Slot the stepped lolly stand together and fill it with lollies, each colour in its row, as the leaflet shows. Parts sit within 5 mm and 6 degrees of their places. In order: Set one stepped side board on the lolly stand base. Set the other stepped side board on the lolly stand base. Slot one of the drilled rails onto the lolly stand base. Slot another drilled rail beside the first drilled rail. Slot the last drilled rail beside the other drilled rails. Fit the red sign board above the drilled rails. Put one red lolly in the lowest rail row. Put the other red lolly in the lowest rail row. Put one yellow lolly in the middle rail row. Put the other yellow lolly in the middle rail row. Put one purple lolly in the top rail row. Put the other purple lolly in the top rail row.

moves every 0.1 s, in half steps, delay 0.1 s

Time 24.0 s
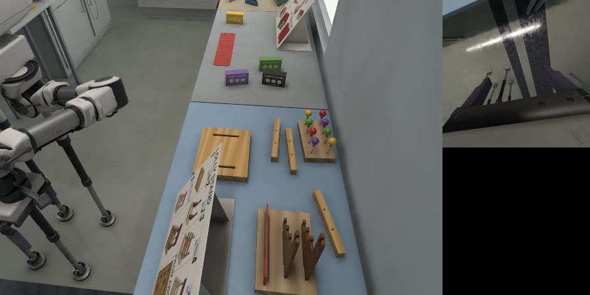C547 R391669342499600501485501401110e418632425

hold
R500494500
R500482500e500482500
R500464500e500464500
R500450500e500452500
R500446500e497450499
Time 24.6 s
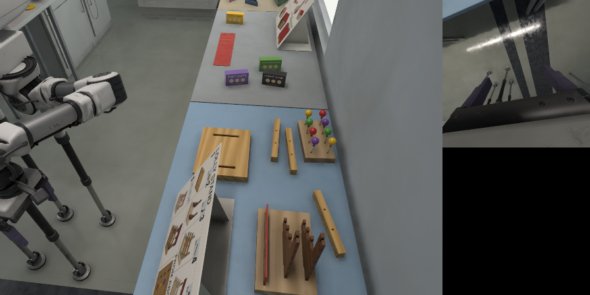C547 R391664342499600501485501401110e418629425

R500454500e500456500
R500458500e500458500
R500462500e500460500
R500474500e503466501
R500490500
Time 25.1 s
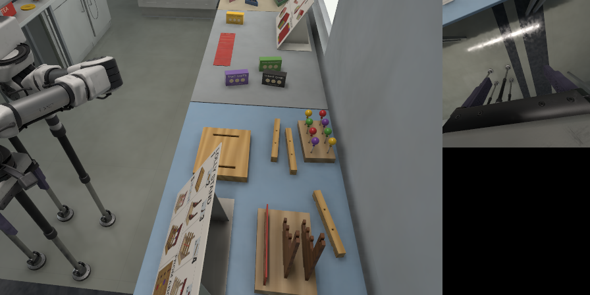C547 R391652342500600501485501401110e418617424

hold
hold
hold
hold
R500488500
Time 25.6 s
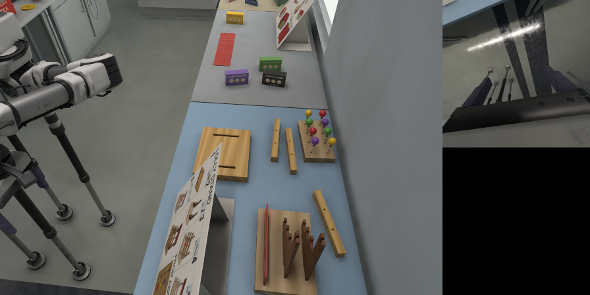C547 R391651342499600501485501401110e418615425

R500480500
R500476500
R500478500
R500486500
hold
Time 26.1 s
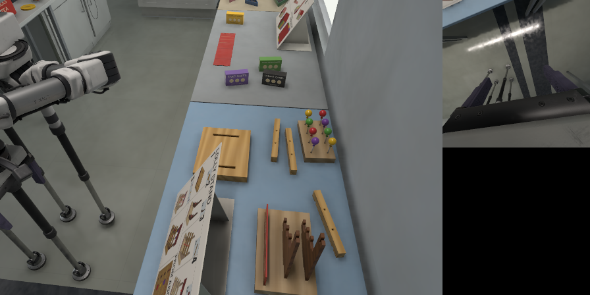C547 R391647342499600501485501401110e417612424

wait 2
B505500500
B514500500
B525500500
B535501500
B544501500
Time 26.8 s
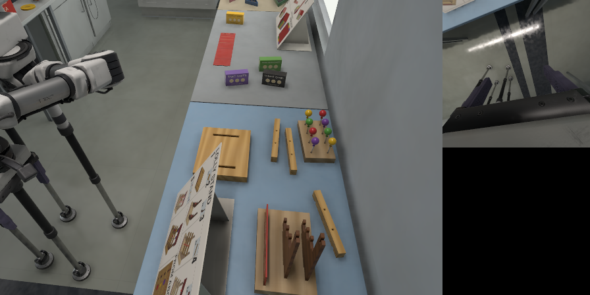C547 R396646341500600501485501401110e422612423

B552501500
B558501499
B564501499
B567501500
B570501500
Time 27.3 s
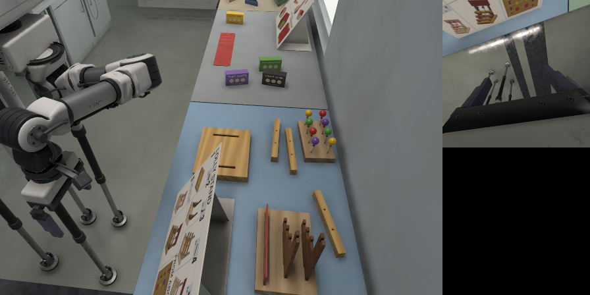C547 R423646337500600501484501401110e450612419

B570501500
B570501499
B567501500
B563501500
B557501500
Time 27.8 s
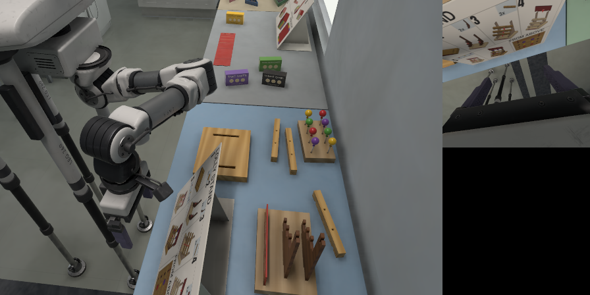C547 R460647332499600501484501401110e486612414

B551501499
B543501500
B534501500
B524501500
B514500500
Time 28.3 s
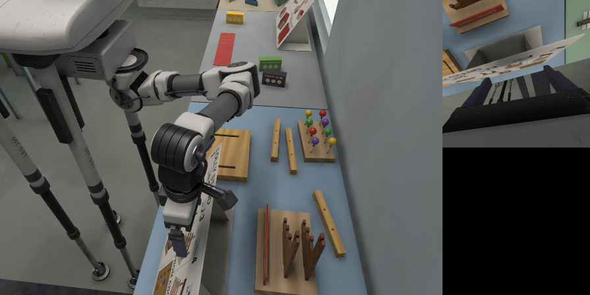C547 R485647328499600501484501401110e511612411

hold
hold
hold
hold
hold
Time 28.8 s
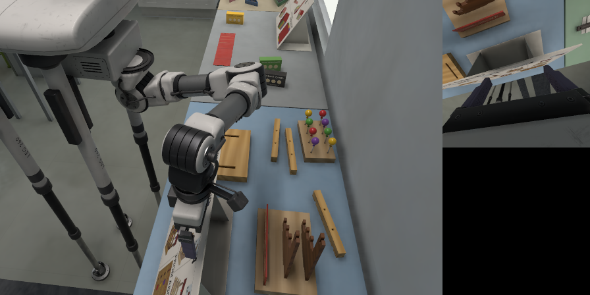C547 R488646328499600501484501401110e515612410

hold
hold
hold
E507512
E519533
E529550
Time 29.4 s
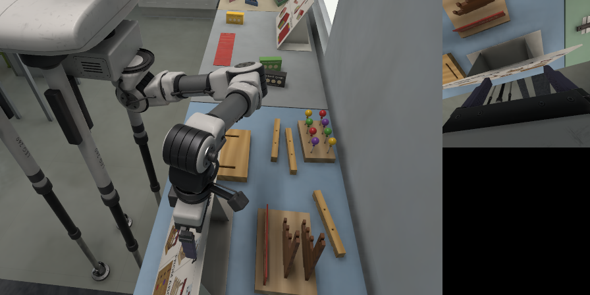C547 R488646328499600501484501401110e515612410

E528549
hold
hold
hold
hold
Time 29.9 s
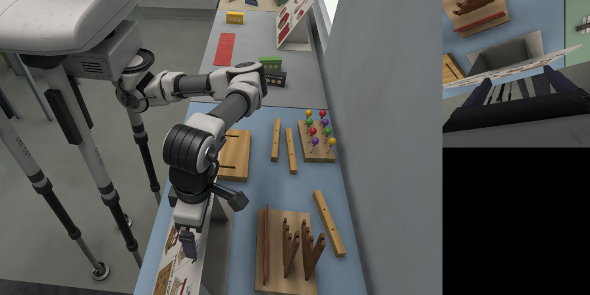C547 R488646328499600501484501401110e515612410

hold
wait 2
R509502501500494500500
R517502501500484500500
R530504503500476500500
R537506503500468500500
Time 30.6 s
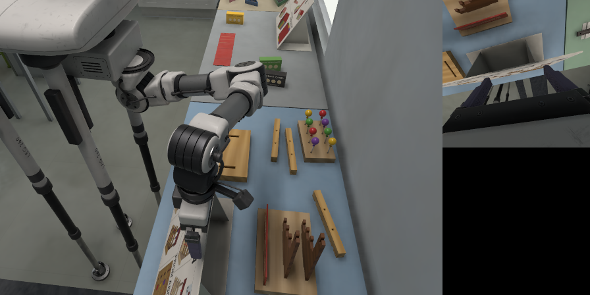C547 R491647328499600501492501400110e515612411

R544508504500464500500
R546506504500462500460
R547506503500462500460
R547506503500462500460
R550508504499462498460
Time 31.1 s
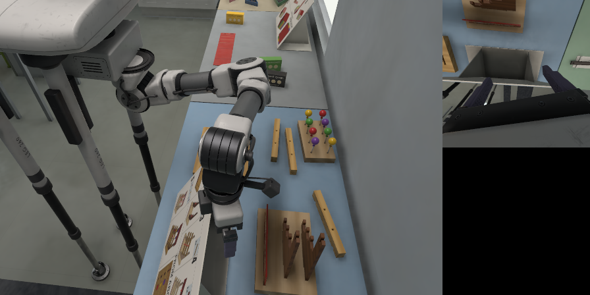C547 R502649329499600501525501403099e516612414

R552506504497462499460
R552506504498462501460
R552508506500464500471
R552508506500464500500
R552506504499462498500
